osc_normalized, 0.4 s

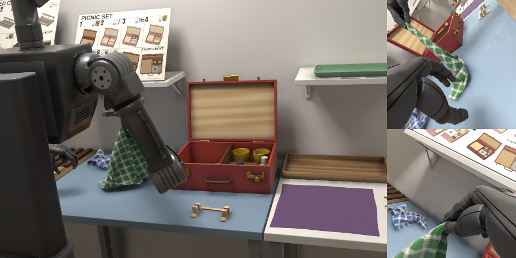R 439 -27 1047, 36 41 -84, 85 23 48, 0, tips 13 33 105, 20 39 104, 6 40 107, -8 36 47, -18 35 43. L 327 174 911, 16 -19 -97, -40 89 -24, 48, tips 13 -9 104, 20 -69 105, 6 -70 105, -8 -34 56, -18 -33 50. Base. Camera -898 -758 1468, 90 32 -29, 30 -95 -8

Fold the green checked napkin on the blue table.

[0.166, 0.059, 0.361, 0.032, -0.115, 0.000, 1.00, 0.000, 0.000, 0.000, 0.000, 0.000, 0.000, 0.000, 0.000, 0.000, 0.000, 0.000, 0.000, 0.000, 0.000, 0.000, 0.188, -0.001, 0.074, -0.114, -0.013, 0.165, -0.18, 0.000, 0.000, 0.000, 0.000, 0.000, 0.000, 0.000, 0.000, 0.000, 0.000, 0.000, 0.000, 0.000, 0.000, 0.000, 0.000, 0.000, 0.000]
